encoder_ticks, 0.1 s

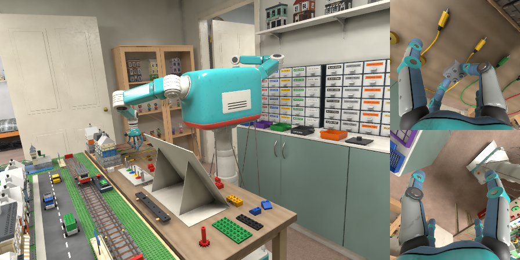R joints 75 101 -55 122 113 -96 -48, 334 -399 1153, 0 1 -100, 0 100 1, 126, tips 0 -73 123, 72 0 123, 0 72 123, -72 0 123. L joints 64 57 -83 76 -93 65 112, 512 366 836, 1 0 -100, 19 98 0, 25, tips 0 20 121, 76 0 121, 0 -18 121, -77 0 121. Torso joints 501. Base. Camera -1068 822 1269, 84 -50 -22, -52 -85 -8
2905,3197,1419,3435,3333,958,1500,126,0,-73,123,72,0,123,0,72,123,-72,0,123,2772,2693,1104,2910,987,2787,3319,25,0,20,121,76,0,121,0,-18,121,-77,0,121,501,0,0,2048

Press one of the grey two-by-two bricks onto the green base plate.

2905,3197,1419,3436,3333,958,1500,126,0,-73,123,72,0,123,0,72,123,-72,0,123,2787,2778,1117,2987,1008,2813,3217,11,0,1,110,76,0,121,0,10,103,-77,0,122,501,0,0,2048
